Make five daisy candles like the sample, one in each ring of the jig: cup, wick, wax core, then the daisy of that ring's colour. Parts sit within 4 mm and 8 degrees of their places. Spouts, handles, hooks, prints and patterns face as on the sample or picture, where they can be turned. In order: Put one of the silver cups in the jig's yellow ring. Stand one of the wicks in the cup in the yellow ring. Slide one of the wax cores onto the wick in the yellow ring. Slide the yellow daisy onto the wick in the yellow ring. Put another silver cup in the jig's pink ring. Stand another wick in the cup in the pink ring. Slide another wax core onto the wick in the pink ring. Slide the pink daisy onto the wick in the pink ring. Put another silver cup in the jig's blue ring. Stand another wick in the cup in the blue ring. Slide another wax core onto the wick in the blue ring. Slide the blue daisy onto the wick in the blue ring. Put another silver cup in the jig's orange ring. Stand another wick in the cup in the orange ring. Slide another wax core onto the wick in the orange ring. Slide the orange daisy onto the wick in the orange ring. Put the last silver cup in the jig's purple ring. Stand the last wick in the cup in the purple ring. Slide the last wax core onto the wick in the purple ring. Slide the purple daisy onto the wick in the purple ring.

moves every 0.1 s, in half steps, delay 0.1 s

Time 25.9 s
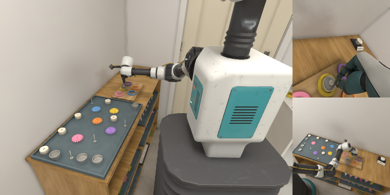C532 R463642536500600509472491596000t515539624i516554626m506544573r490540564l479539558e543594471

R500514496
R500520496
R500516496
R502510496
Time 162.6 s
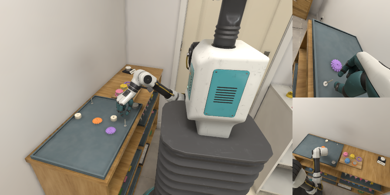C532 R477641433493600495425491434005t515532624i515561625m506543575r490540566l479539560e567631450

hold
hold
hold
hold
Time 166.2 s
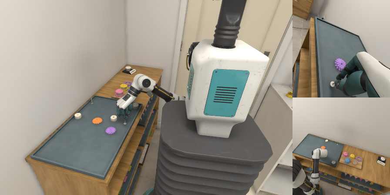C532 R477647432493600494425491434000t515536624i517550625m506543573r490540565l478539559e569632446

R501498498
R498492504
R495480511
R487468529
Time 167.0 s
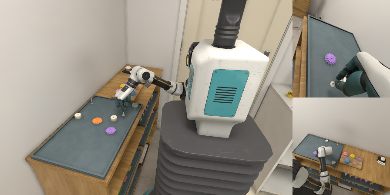C532 R473639445494600494424491435000t515537624i517550625m506543573r490541565l479539558e568622469

R480476597496504498500
R482484603496504498500
R485490609497506501500
R491492612497506501500
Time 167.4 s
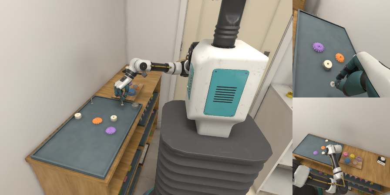C532 R470635463495599491423490437000t515537624i517550625m506543573r490541565l479539558e568596495

R497492613497504501500
R501490613498504499500
R508490609498504499500
R512490609496506498500
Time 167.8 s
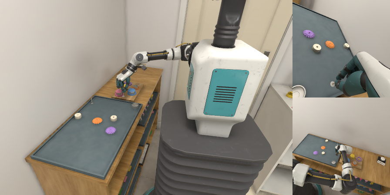C532 R468634489494599490420489440000t515537624i517550625m506543573r490541565l479539558e567573505

R518490607
R523492606496504500500
R530494605496504498500
R535498605498504499500
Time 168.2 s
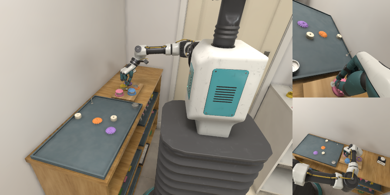C532 R472633511494599487419487443000t515537624i517550625m506543573r490541565l479539558e566568506

R538508602498504499500
R541522597498504499500
R541532588498504499500
R540534576498504499500
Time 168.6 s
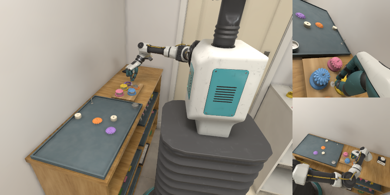C532 R479636533493599485417486446000t515537624i517550625m506543573r490541565l479539558e561576504

R530530551
R519524525
R508512506
R504502497501500498500
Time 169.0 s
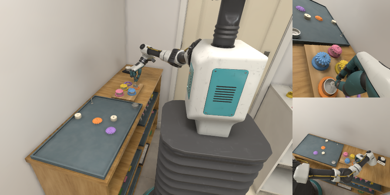C532 R484641542493598484416486447000t515537624i517550625m506543573r490541565l479539558e551582501

hold
hold
hold
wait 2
R505492494
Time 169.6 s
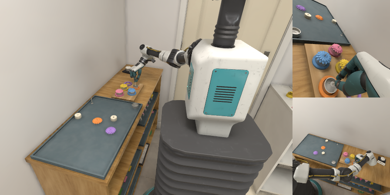C532 R484642543494599484416486447000t515537624i517550625m506543573r490541565l479539558e549582501

hold
hold
hold
R503506495
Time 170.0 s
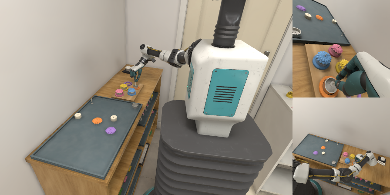C532 R484642543494599484416486447000t515537624i517550625m506543573r490541565l479539558e550582501

R503514495
R503518495
R503514495
R502510492
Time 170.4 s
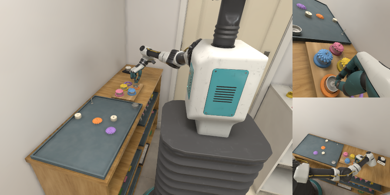C532 R485645543494599484416486447000t515537624i517550625m506543573r490541565l479539558e548583500

R503504495t501502500i500502500
Rt500501500i500501500
Rt500499500
Rt500497500i499504501
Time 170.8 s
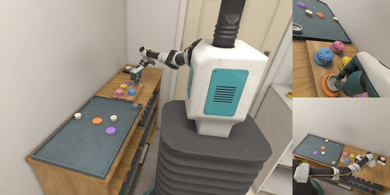C532 R485647543494599484416486447000t515536625i517549625m506543573r490541565l479539558e546584500

Rt500495500i499507502
Rt500492500i497518502m500500501r500500501l500500501
Rt501495500
Rt500501500i499506499
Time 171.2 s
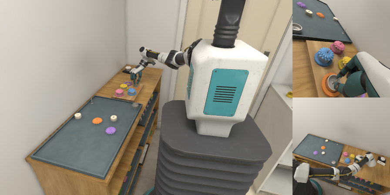C532 R485647543494599484416486447007t514529625i516559627m506543573r490541565l479539559e546584500

Rt500504500i500499499m500500501l500500501
hold
hold
hold
R503478495
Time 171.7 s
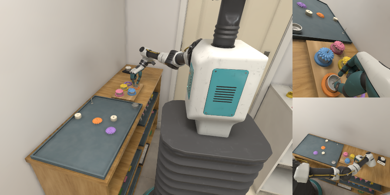C532 R485647543494599484416486447005t515532625i515561626m507543574r490541566l479539560e547584500

R503458495t501495500i500505500
R500428491t501486500i500514500
R494414477t500486500
R475436443503500499500
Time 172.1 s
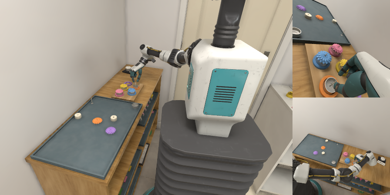C532 R484640543494599484416487447012t515527625i515566626m507543574r490541566l479539560e552581502

R457474407504500497500
R450502385
R451506384501500498500
R455508385503500499500
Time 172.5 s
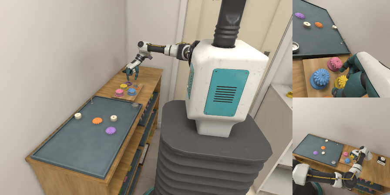C532 R477633527496599486416489447026t515518625i515575626m507543574r490541566l479539560e563573505

R457508384503500499500
R462508385503500499500
R463508383503500499500
R467508383503500499500
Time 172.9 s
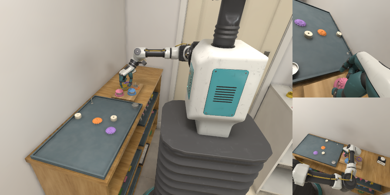C532 R469635504498599488416491447027t515518625i515575626m507543574r490541566l479539560e565576504

R470508382503500499500
R474508382504500497500
R478508379
R481508378504500497500
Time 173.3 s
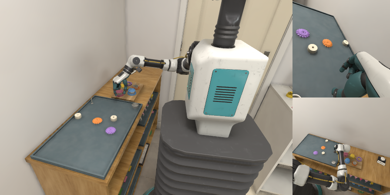C532 R463638481499599490416494446027t515518625i515575626m507543574r490541566l479539560e562596495

R484508380
R488508382504500497500
R492508391
R495504417
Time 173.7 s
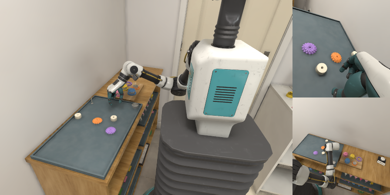C532 R460639459500600492416496446027t515518625i515575626m507543574r490541566l479539560e554620472

R498502445501500498500
R499500475
hold
hold
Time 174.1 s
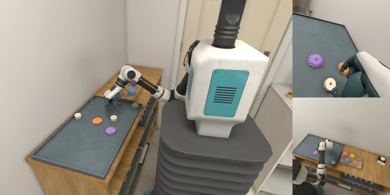C532 R459641444501600493416497446027t515518625i515575626m507543574r490541566l479539560e548628454

hold
R500496496
hold
hold
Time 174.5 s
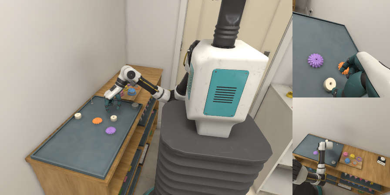C532 R459641444501600493416497446027t515518625i515575626m507543574r490541566l479539560e548628454

R501498498
hold
R499500502
R499500502
hold
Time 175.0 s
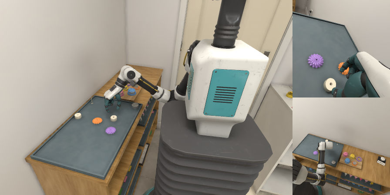C532 R459641444501600493416497446027t515518625i515575626m507543574r490541566l479539560e548628454

hold
R502522496
R502546496
R501558498
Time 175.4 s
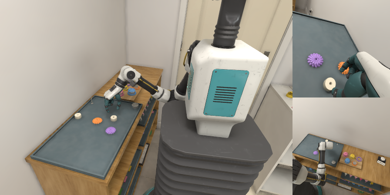C532 R459642445501600493416497446027t515518625i515575626m507543574r490541566l479539560e549628454

R500552500
R499538497
R499522497
R501508498
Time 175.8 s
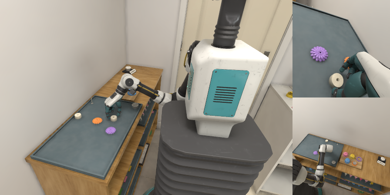C532 R459653445502600492416497446027t515518625i515575626m507543574r490541566l479539560e552630450

hold
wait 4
R499496497
hold
hold
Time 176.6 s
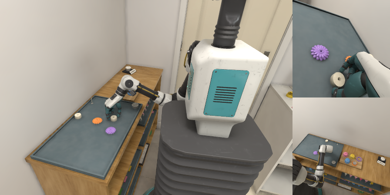C532 R459655445501600493416497446027t515518625i515575626m507543574r490541566l479539560e552630450

hold
Rt500507500i500493500
hold
Rt500507500i500493500
Rt500502499i500496499
Rt501506498i501492498m500500498r500500499l500500499
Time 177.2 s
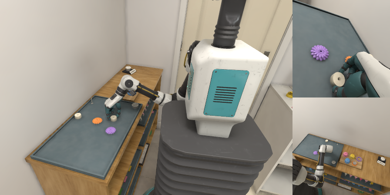C532 R459655445501600493416497446020t515522625i515571626m507543574r490541566l479539560e552630450

Rm500500497r500500497l500500497
Rt501508499m500500497
Rt500507499i500494499m500500497r500500497
Rm500500497r500500497l501501498
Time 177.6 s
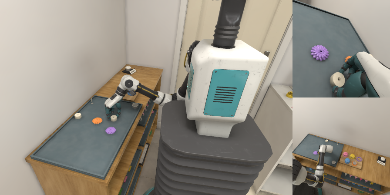C532 R459655445501600493416497446019t515522624i516569626m507544572r490541564l479539558e552630450

hold
Rt501507499m500500497r500501498l500501498
R501494498
R500482500
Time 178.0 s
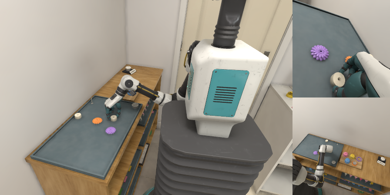C532 R459655445501600493416497446019t515522624i515570626m507544568r490541560l479540555e552630450

R501466507
R503452535
R504446567500502500500
R506448590
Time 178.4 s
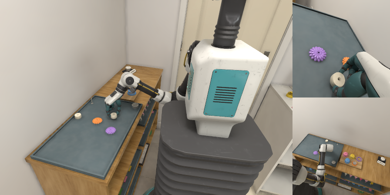C532 R459651446501600493416497446019t515522624i515570626m507544567r490541560l478540554e552628455

R509454598500504500500
R512464605
R516476606502504501500
R519486608
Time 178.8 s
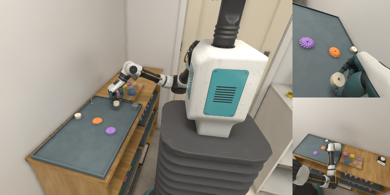C532 R461641467501600493415498448019t515522624i515570626m507544567r490541560l478540554e556613481

R520490606500504500500
R525490607500504500500
R527488606
R531490607502504501500
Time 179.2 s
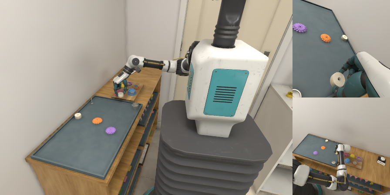C532 R464639490501600493413497450019t515522624i515570626m507544567r490541560l478540554e563592498

R533490604
R537490604502504501500
R541490601
R544492603500504500500
